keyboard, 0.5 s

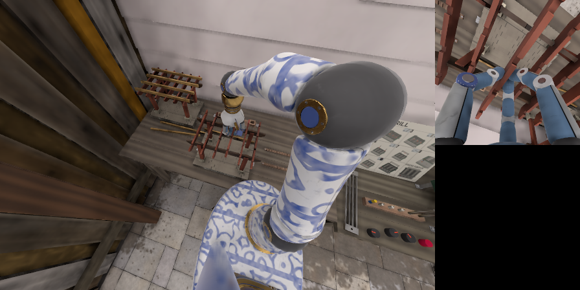R 66 554 378, 8 100 -2, -95 8 30, 5, tips 0 -13 147, 7 6 146, -7 6 146. Base. Camera 825, 0 87 49, 100 0 0

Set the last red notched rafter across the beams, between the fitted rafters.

> f16 s1 x5
